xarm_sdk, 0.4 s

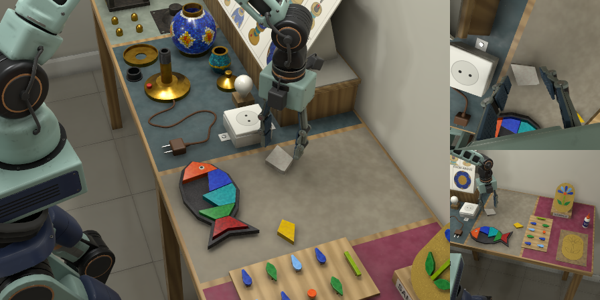R 506 -156 52, 0 0 -100, 47 -89 0, 64. Camera -96 -925 959, 37 62 -69, 86 -52 0
arm.set_servo_cartesian([506.4, -155.9, 52.1, 179.9, 0.1, 27.7])
arm.set_gripper_position(394)

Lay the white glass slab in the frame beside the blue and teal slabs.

arm.set_servo_cartesian([507.0, -156.4, 39.8, 179.8, 0.1, 27.6])
